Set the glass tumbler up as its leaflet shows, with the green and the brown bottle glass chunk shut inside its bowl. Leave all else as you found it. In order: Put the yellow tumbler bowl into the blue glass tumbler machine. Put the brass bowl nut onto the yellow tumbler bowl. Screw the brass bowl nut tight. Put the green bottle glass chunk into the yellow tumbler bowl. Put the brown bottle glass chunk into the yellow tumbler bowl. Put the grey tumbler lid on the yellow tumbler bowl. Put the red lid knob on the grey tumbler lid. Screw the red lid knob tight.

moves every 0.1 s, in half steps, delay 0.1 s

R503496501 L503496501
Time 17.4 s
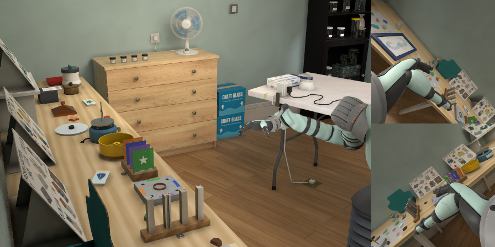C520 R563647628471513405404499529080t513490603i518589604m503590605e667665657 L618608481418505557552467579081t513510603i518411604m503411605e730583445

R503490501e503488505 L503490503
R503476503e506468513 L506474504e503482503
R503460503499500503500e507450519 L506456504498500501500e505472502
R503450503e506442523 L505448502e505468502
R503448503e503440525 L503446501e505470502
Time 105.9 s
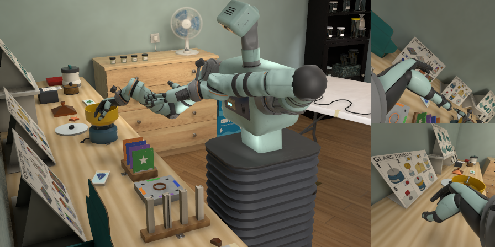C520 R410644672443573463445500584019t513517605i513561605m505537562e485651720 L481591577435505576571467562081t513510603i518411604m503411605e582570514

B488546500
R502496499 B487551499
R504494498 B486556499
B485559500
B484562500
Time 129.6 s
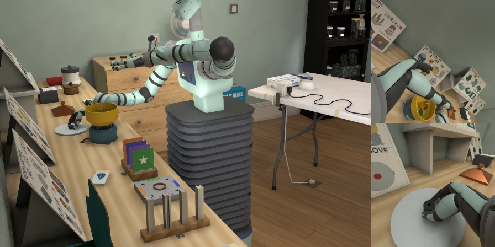C520 R351689771457574448423500563016t514519605i513558606m506537562e443665829 L432591704435505576570467563081t513510603i518411604m503411605e533570641

Rt499507500i500500499
Rt499507499
Rt499504499i500498499
Rt499511496i501486497m500500499
Rt500521493i503476493m500500497
Rt502528488i505470488
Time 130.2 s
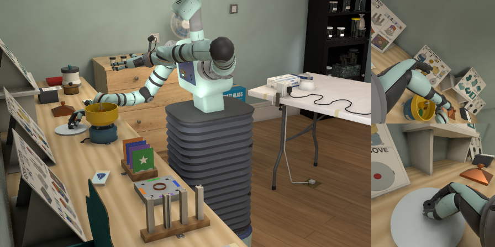C520 R351689771457574448423500563011t514523605i513557605m506537562e443665829 L432591704435505576570467563081t513510603i518411604m503411605e533570641

Rm500500497
Rt502528488m500500497
hold
Rm500500497
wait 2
R503480501m500500498e493494503
R504456500e488492503
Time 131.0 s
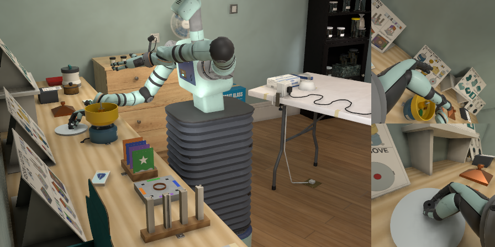C520 R351689771457574448423500563010t514524604i512556605m506537556e443665829 L432591704435505576570467563081t513510603i518411604m503411605e533570641

R507432497499498498500t501525490i504475490m500500498e488492499
R513416494499496498500t501521492i504478492m500501498e487492495
R518402492500494500500t501524491i503475490e484490490
R521394488500494500500t505526490i500473488e481488482
R522392486500494500500t507527489i501472487e475486474
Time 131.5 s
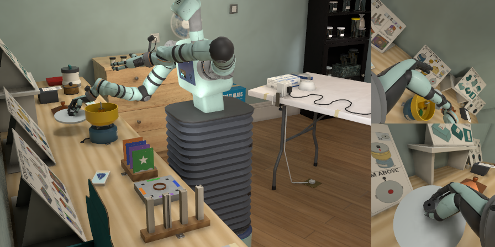C520 R354667769459574447421501561009t510525604i517556606m506538553e440663829 L432591704435505576570467563081t513510603i518411604m503411605e533570641

R524392485500494500500t508527489e473484466
R526394484500494500500i504472488e472482458
R531394481500492500500e472480449
R541400475500492500500e476482438
R551410468500492500500e484484426
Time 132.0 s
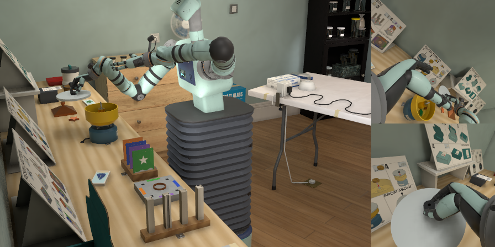C520 R361639764463574444417501556010t514524604i512556605m506538553e433658819 L432591704435505576570467563081t513510603i518411604m503411605e533570641

R567434458500494500500e503494420
R580458450500494500500e514500430
R587486445500494500500e522508452
R589514444502492499500e536522464
R583534451502492499500e545530479
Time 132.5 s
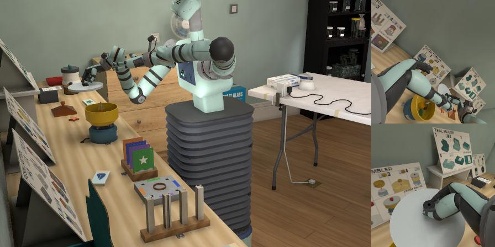C520 R381628751466574442414500550010t515524605i512556605m506538553e434658801 L432591704435505576570467563081t513510603i518411604m503411605e533570641

R574546455499494498500e545532497
R558546464499494498500e533526509
R540536477e521518512
R522520490
R508504498499498498500
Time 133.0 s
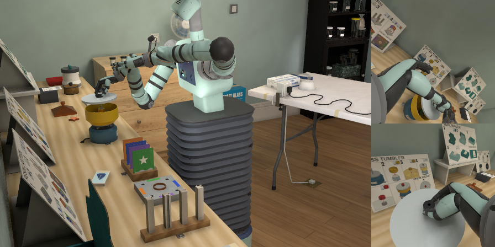C520 R397639740469574441411500547010t515524605i512556605m506538553e445665800 L432591704435505576570467563081t513510603i518411604m503411605e533570641

hold
hold
hold
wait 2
R503498503499500503500
R505502502501500506500t501528488
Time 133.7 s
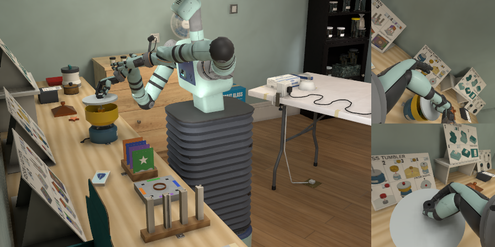C520 R397640740470574440411501546010t515524605i512556605m506538553e445665800 L432591704435505576570467563081t513510603i518411604m503411605e533570641

R506504504501500506500
R503504503
R502506504501500502500
R502508504
R501508502
